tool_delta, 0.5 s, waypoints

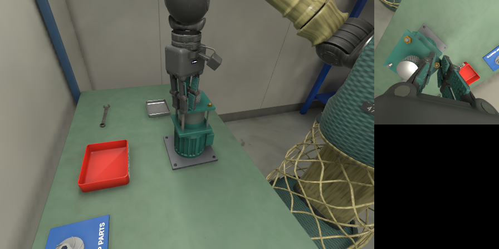R 3 250 417, 1 100 0, -73 1 -69, 16. Camera 1234, 3 61 79, 100 -5 0

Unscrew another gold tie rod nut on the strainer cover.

R499500500500500500484
